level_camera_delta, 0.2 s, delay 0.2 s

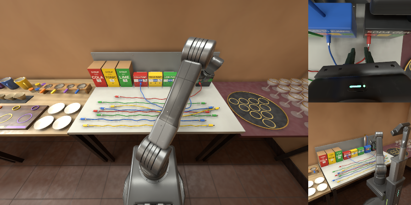R 386 504 736, -5 91 41, 99 0 11, 27. Base. Head 0 46. Camera 600, 0 72 70, 100 0 0

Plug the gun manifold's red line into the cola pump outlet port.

R398491485500475501500 B500500500
